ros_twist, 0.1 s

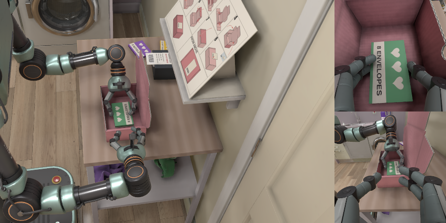R 459 -153 961, -1 95 -31, 100 1 0, 33, tips 0 -26 146, 12 24 147, -12 24 147. L 469 55 825, 1 -64 -77, -99 8 -8, 64, tips 0 41 146, 12 -34 146, -12 -45 147. Base. Camera 344 -886 1967, 21 61 -76, 97 -20 10

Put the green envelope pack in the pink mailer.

right_twist: {linear: {x: 0.000, y: 0.000, z: 0.000}, angular: {x: 0.00, y: 0.00, z: 0.00}}
right_gripper: {position: 0.032}
right_thumb: {thumb_x: 0.000, thumb_y: 0.000, thumb_z: 0.000}
right_index: {index_x: 0.000, index_y: 0.000, index_z: 0.000}
right_middle: {middle_x: 0.000, middle_y: 0.000, middle_z: 0.000}
left_twist: {linear: {x: 0.006, y: -0.003, z: -0.003}, angular: {x: 0.00, y: 0.00, z: 0.00}}
left_gripper: {position: 0.064}
left_thumb: {thumb_x: 0.000, thumb_y: 0.030, thumb_z: 0.000}
left_index: {index_x: 0.000, index_y: 0.000, index_z: 0.000}
left_middle: {middle_x: 0.000, middle_y: -0.040, middle_z: 0.000}
cmd_vel: {linear: {x: 0.000, y: 0.000}, angular: {z: 0.00}}
